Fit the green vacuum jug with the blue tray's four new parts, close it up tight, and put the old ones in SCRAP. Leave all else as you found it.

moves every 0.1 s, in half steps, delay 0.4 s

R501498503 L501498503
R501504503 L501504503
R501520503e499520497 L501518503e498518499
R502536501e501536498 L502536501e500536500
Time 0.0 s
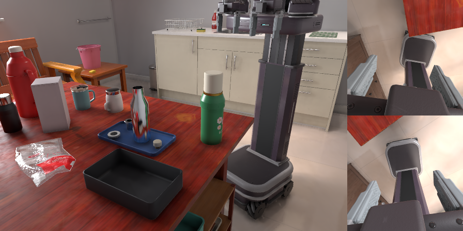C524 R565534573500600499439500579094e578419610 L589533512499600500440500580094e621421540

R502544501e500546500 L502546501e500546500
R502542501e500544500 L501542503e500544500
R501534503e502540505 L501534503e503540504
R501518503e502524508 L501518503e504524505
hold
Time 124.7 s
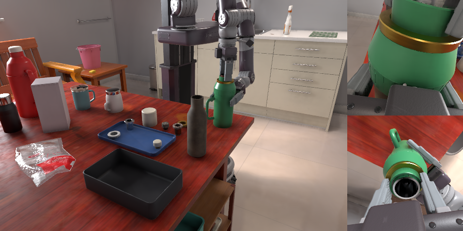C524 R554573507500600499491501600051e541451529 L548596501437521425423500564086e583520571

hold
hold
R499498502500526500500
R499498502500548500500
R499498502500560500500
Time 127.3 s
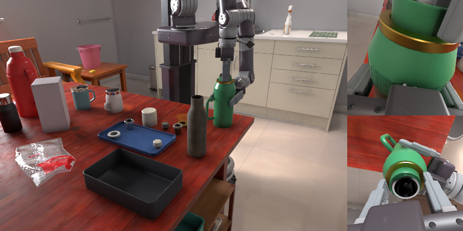C524 R554573507500600500507500600061e541451529 L548596501437521425423501564086e583520571

R499498502500502500480
hold
R501498503500500500500
R501498503
R501498503500502500500
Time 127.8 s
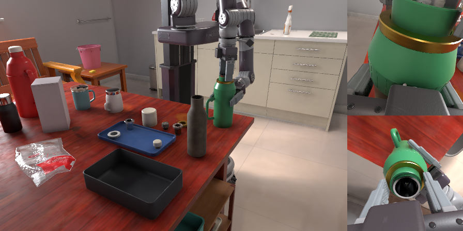C524 R554573507500600500481500598061e541451529 L548596501437521425423501564086e583520571

R501498503500516500500
R501498503500532500500
R501498503498546499500
R499498502498550499500
R499498502500550500500
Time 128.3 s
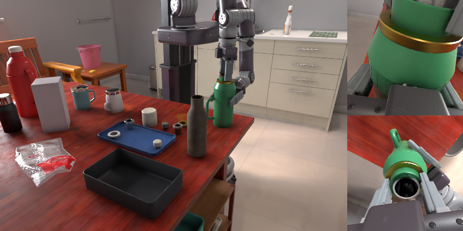C524 R554573507500600500482500598050e541451529 L548596501437521425423500564086e583520571

R499498502500544500500
R499498502500528500500
R501498503500512500500
R501498503
hold
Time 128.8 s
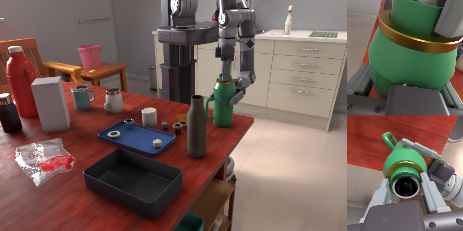C524 R554573507500600500519500598051e541451529 L548596501436521426424500565086e584520571

R499498502500506500500
R499498502500526500500
R501498503500550500500
R501498503500562500500
R498498504500560500500
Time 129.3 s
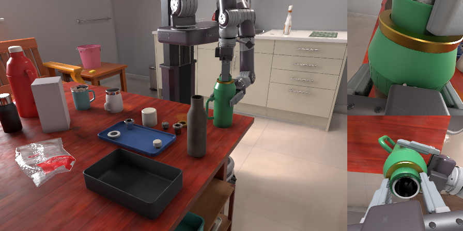C524 R554573507500600500526500597050e541451529 L548596501436521426424500565086e584520571

R498498504500540500500
hold
hold
hold
R501498503500502500511
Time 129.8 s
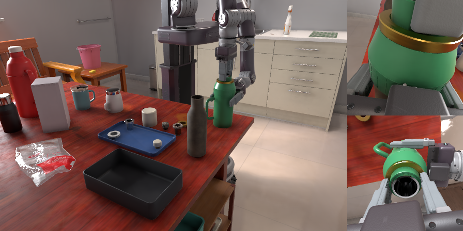C524 R554573507500600500558500581051e541451529 L548596501436521426425500566086e584520571

hold
hold
hold
R499498502498478499500
R499498502498440499500
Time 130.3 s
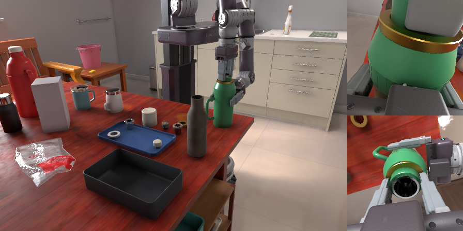C524 R554573507500600500564500577061e541451529 L548596501437521425424501564086e583520571

R501498503500414500500
R501498503500406500500
R501498503500416500500
R498498504500434500500
R498498504500458500500
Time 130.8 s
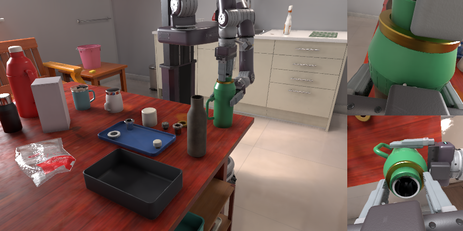C524 R554573506500600500541500591061e541451529 L548596501437521425423501564086e583520571

R499498502500482500500
R501498503
R501498503500500500500
R501498503500500500480
hold
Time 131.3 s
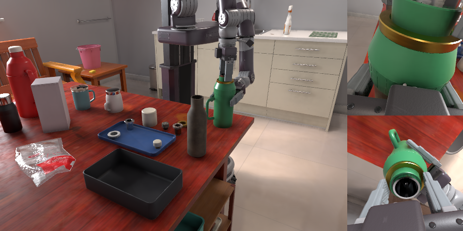C524 R554573507500600500484500599061e541451530 L548596501437521425423501564086e583520571

hold
hold
R499498502500510500500
R499498502500526500500
R501498503498540499500
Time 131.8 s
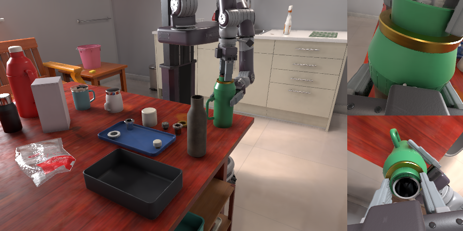C524 R554573507500600500482500598050e541451529 L548596501437521425423501564086e583520571

R501498503498548499500
R499498502500550500500
R499498502500548500500
R499498502500538500500
hold
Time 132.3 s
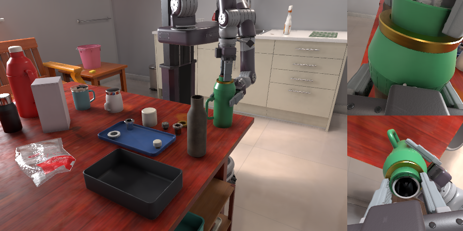C524 R554573507500600500502500600052e541451530 L548596501435521427425500566086e584520571

hold
hold
R501498503500526500500
R501498503499552502500
R501498503499566502500
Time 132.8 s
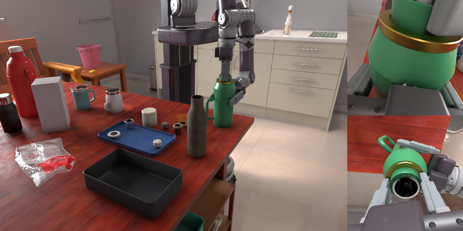C524 R554573507501600500526500597050e540451529 L548596501437521426424500565086e584520571

R499498502500562500500
R499498502500540500500
R499498502500518500500
hold
R501498503
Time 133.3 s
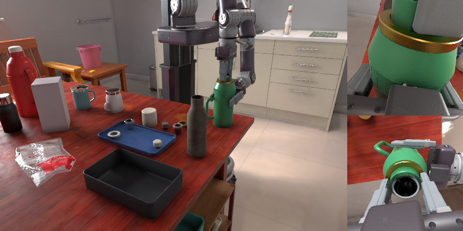C524 R554573507500600500559500581051e541451529 L548596501436521426425500566086e584520571

R501498503500502500511
hold
hold
hold
R500498504498494499500
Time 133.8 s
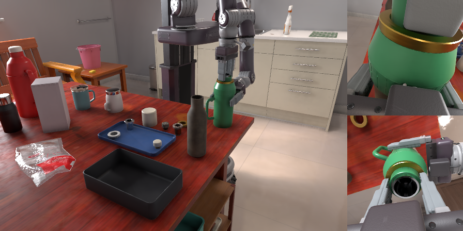C524 R554573507500600500565500576052e541451529 L548596501437521426424500565086e584520571

R500498504498462499500
R499498502500428500500
R499498502500412500500
R499498502500410500500
R500498504500424500500
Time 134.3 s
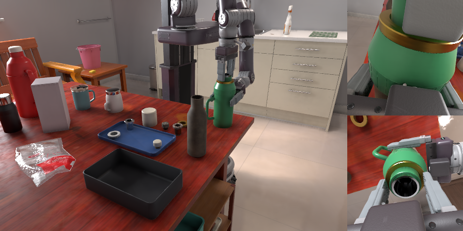C524 R554573507500600499561500579061e541451529 L548596501437521425423501564086e583520571

R500498504500446500500
R501498503500472500500
R499498502500490500500
hold
R501498503500500500480
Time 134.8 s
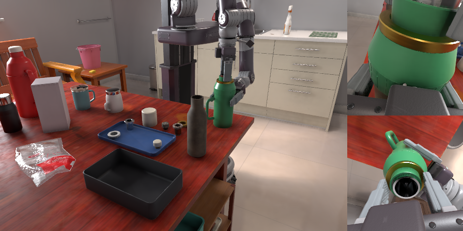C524 R554573507500600500493500600061e541451530 L548596501437521425423501564086e583520571

R501498503
hold
hold
R499498502500504500500
R499498502500524500500
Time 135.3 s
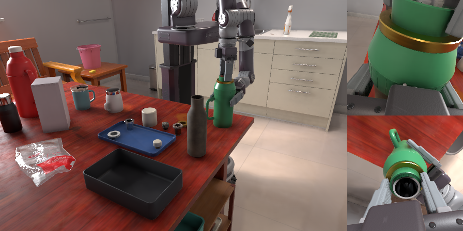C524 R554573507500600500485500599050e541451530 L548596501437521425423501564086e583520571

R501498503500546500500
R501498503500562500500
R499498502500562500500
R499498502500542500500
hold
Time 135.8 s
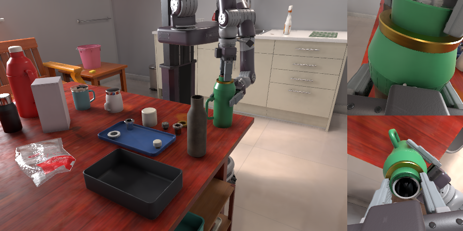C524 R554573507500600500493500600051e541451529 L548596501435521427425500567086e584520571

hold
hold
R501498503500516500500
R501498503500528500500
R499498502498524499500
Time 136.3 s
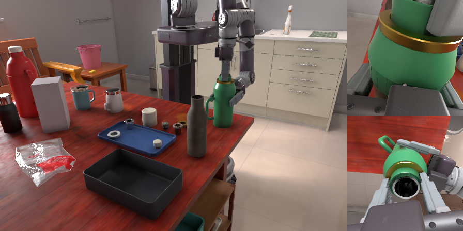C524 R554573507500600500526500597050e541451529 L548596501436521426424500565086e584520571

hold
hold
hold
R499498502499504502519
R499498502499500502500
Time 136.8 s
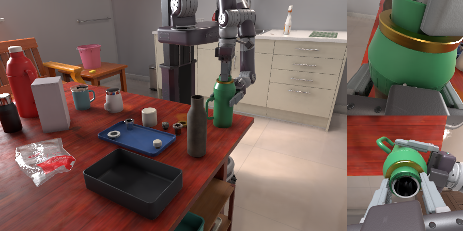C524 R554573507501600500536500593050e541451529 L548596502435521427425501567086e584520571

R498498504500498500500
R500494504500500500500
R501474503
R496456503499502502500
R476454498500510500500
R450464491500522500500
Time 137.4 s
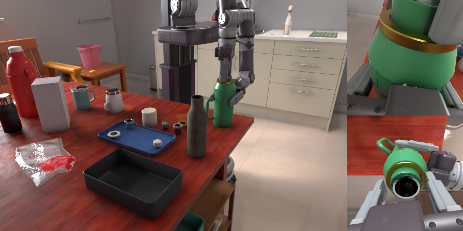C524 R554573506500600500534500594069e540451529 L548596501438521425423501564086e583520571

R416486483500536500500
R392510477500544500500
R383530477499544502500
R382544478499540502500
R385552478499538502500
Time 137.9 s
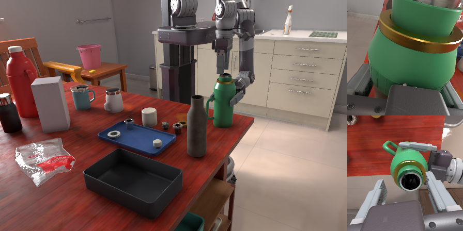C524 R547564505500600499545500589069e532444533 L548596501437521425423501564086e583520571

R385556478499538502500
R385558478499536502500
R385558478499536502500
R383558477498538504500
R385558476498538504500
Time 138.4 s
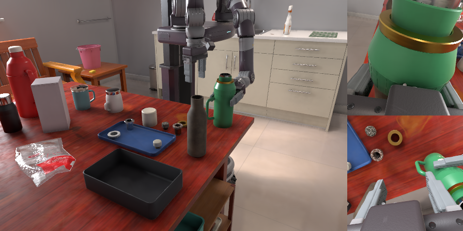C524 R519573499501600500573499569069e517450524 L548596501438521425423501564086e583520571

R385558476499536502500
R385558478499536502500
R385558478499538502500
R385558476498536504500
R384560475498536504500
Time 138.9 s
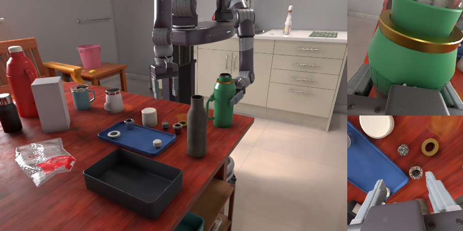C524 R489588492501600500591499540069e495465514 L548596501438521425423501564086e584520571

R385558476499536502500
R395554479499534502500
R407548483499530502500
R430536487498524504500
R452524492498516504500
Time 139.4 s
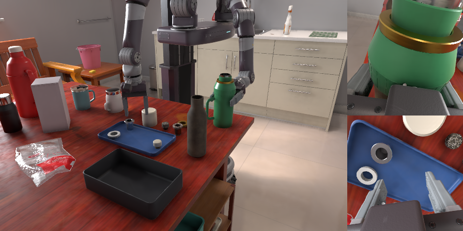C524 R458604485501600500600499508069e475484513 L548596501438521425423501564086e584520571

R477510496
R493502501499502502500
hold
hold
hold
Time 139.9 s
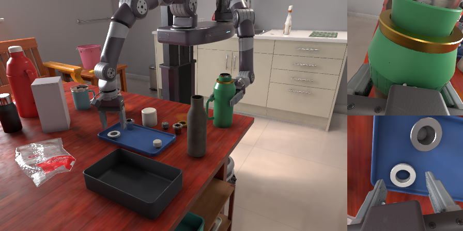C524 R437615481501600499599499484069e464503515 L548596501438521425423501564086e584520571

hold
R501498498
hold
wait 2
R503518504502500501500
R506536506
